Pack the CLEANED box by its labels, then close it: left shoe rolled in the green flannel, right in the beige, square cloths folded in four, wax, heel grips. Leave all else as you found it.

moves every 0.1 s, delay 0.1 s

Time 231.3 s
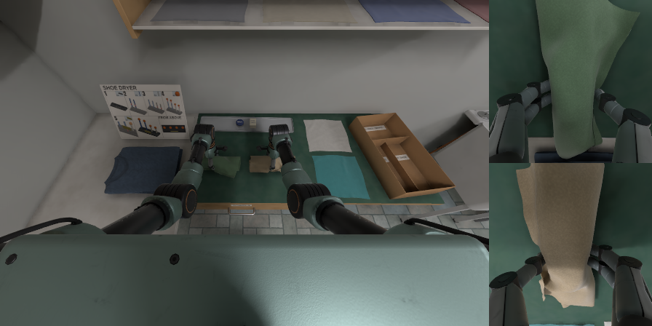C560 R536687361500600500499500600057t500457645i512530647m488532647e546610284 L460687362500600501495501400059t500543646i512467647m488467647e452611284 E500560

hold
hold
R500498498
hold
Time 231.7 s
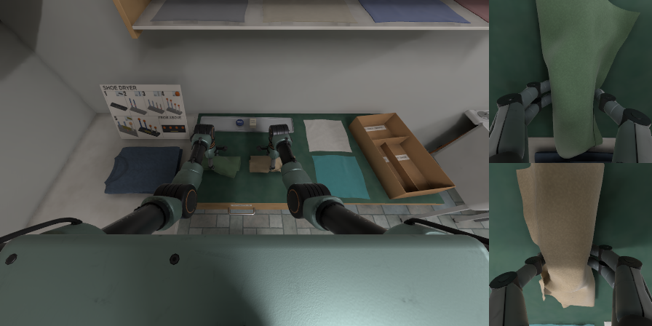C560 R536687361500600500499500600057t500457645i512530647m488532647e546610284 L460687362500600501495501400059t500543646i512467647m488466647e452611283 E500560

hold
Lt500478496
hold
hold
hold
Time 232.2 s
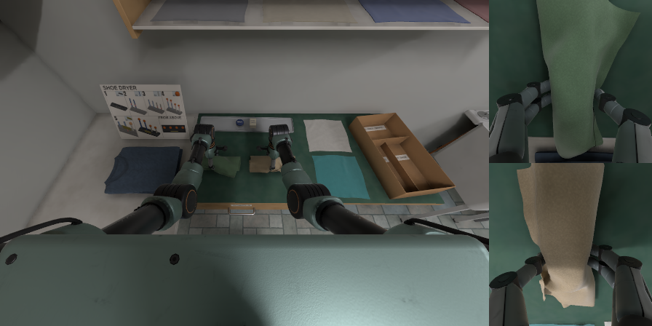C560 R536687361500600500499500600057t500457645i512530647m488532647e546610284 L460687362500600501495501400059t500543646i512467647m488466647e452611283 E500560

hold
R500498499
hold
hold
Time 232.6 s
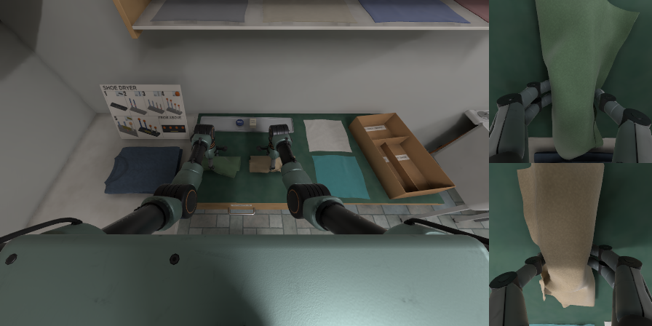C560 R536687361500600500499500600057t500457645i512530647m488532647e546610284 L460687361500600500495500400059t500543646i512467647m488467647e452611283 E500560

Li500518496
hold
hold
hold
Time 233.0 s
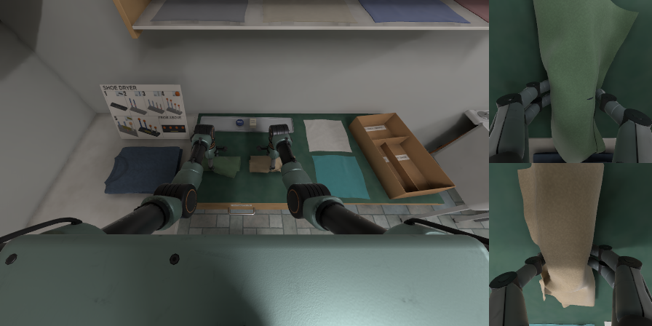C560 R536687361500600500499500600057t500457645i512530647m488532647e546610284 L460688361500600500495500400060t500544645i512466647m488467647e452611284 E500560

hold
hold
L500498500
hold
